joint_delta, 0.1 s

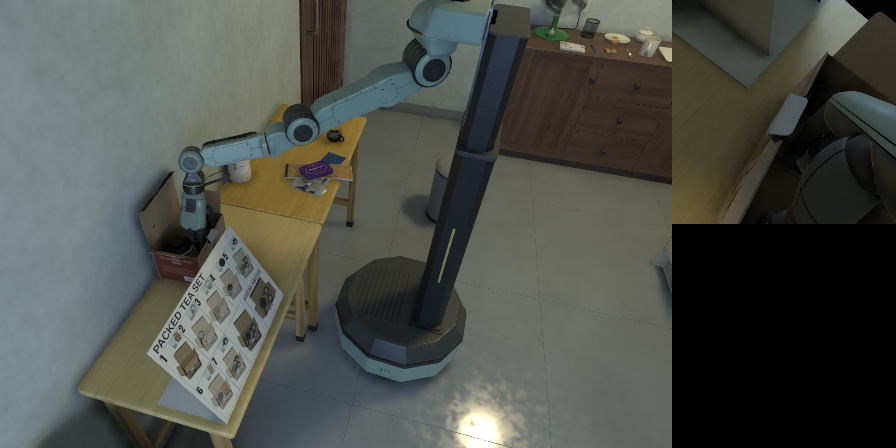R joints -31 60 22 19 -77 -68, 645 399 806, -2 -32 -95, -11 94 -31, 36, tips 19 18 149, 20 94 150, 8 52 90, -13 48 80. Torso joints 607. Base. Camera -54 1312 1881, 20 -70 -68, -95 -31 4

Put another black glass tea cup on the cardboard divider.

R500490532499480507501t500500500i500499500m500500500r500500500 B500500500
